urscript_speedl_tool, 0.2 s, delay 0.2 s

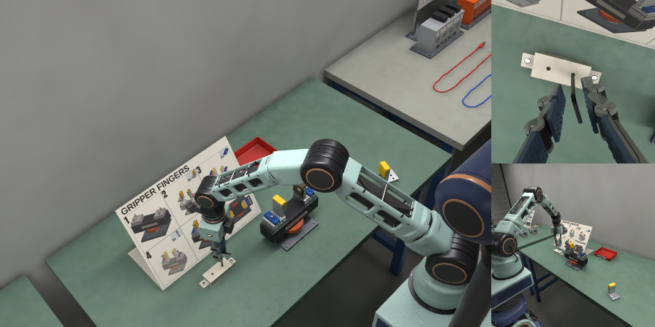R -158 1327 878, 0 100 0, 29 0 96, 25. Base. Camera 1426, -4 73 68, 100 6 0

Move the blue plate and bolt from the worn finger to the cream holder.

speedl(in_tool([0.000, 0.000, 0.000, 0.00, 0.00, 0.00]), a=5)
rq_move(207)
set_base([0.000, 0.000, 0.00])
